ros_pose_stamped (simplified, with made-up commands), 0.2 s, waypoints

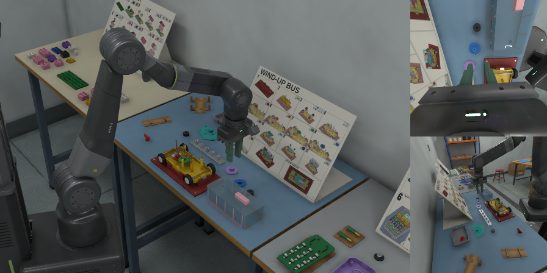R 551 55 909, 0 1 -100, -88 -48 0, 26. Base. Camera 129 -1336 1980, 19 80 -57, 97 -23 0
pose: {position: {x: 0.5511, y: 0.0549, z: 0.9086}, orientation: {x: -0.861, y: 0.508, z: 0.003, w: 0.002}}
gripper: {position: 0.0259}
base: {forward: 0.0000, left: 0.0000, turn_left: 0.000}

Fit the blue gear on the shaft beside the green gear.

pose: {position: {x: 0.5710, y: 0.0435, z: 0.8697}, orientation: {x: -0.866, y: 0.501, z: -0.001, w: -0.001}}
